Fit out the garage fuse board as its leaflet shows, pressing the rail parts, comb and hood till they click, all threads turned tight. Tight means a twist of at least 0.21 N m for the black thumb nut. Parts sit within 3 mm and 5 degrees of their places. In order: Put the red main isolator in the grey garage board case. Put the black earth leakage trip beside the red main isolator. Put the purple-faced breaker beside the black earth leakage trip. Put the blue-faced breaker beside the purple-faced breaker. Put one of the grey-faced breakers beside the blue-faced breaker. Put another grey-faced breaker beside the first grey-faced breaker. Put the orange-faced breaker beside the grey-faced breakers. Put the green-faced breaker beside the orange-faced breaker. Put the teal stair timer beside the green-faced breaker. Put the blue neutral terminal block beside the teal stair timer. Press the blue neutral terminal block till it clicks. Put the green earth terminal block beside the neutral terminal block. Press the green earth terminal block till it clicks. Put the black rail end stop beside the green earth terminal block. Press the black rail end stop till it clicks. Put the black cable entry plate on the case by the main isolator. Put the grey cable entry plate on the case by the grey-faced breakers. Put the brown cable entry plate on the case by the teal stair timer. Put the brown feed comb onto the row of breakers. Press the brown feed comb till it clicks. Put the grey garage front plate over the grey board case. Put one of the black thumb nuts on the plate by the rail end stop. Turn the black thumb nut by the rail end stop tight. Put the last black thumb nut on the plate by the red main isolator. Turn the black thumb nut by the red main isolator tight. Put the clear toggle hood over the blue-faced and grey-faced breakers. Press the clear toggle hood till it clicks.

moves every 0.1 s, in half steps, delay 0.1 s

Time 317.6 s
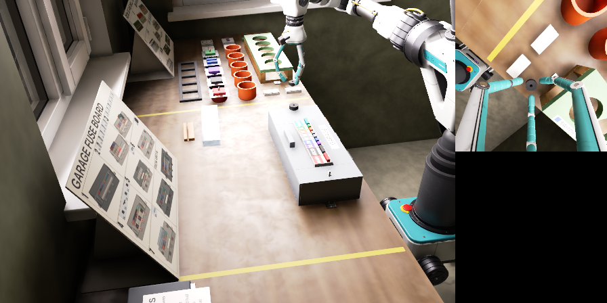C534 R549659598500600500463500593043t500472699i524514699m476514699e610604659

R501506497
hold
hold
hold
Rt500512500i489494500m511493500
hold
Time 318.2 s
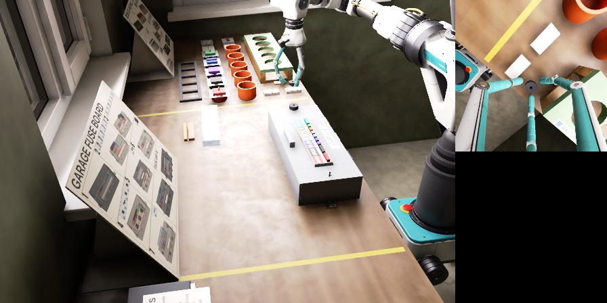C534 R549661597500600500463500593037t500475700i522513699m478513699e611605660

hold
Rt500504500i496498500
R504498498t500506499i494496499m506496499
Rt500508499i492495499m509495499
Rt500509498i490493498m511493498
Rt500510497i488492497m513491497
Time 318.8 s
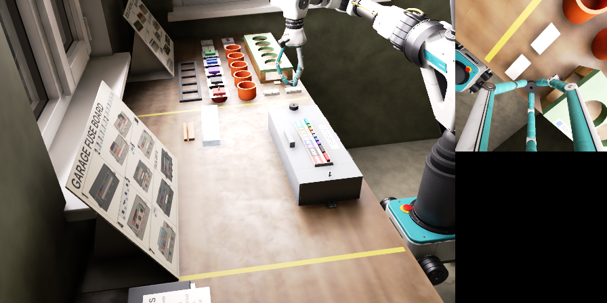C534 R549661597500600500463500593023t500483700i516509701m484509700e611605660

Rt500510496i486491495m514490495
Rt500511495i485491493m516489493
hold
hold
hold
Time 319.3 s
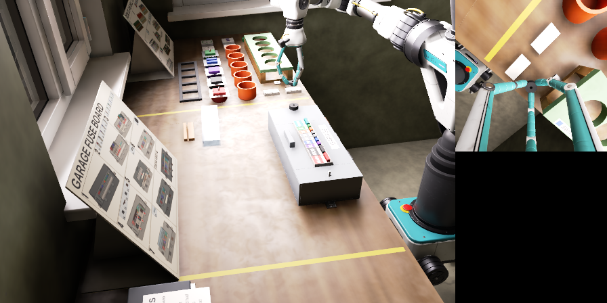C534 R549661598500600500463500593021t500483699i515508700m485509701e611605660

R501478497
R501454493500498500500e493482499
R501422475500490500500
R502404453500482500500
R499408425500472500500
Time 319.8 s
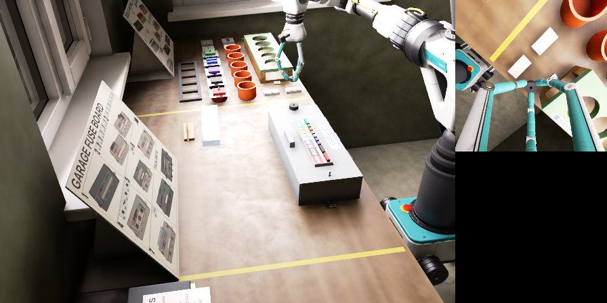C534 R549654596500600500461500592021t500483699i515508700m485509701e609602659

R498424403500462500500e428444457
R498446385500456500500e423440451
R499464374500452500500
R499480369500450500500
R499488369500450500500
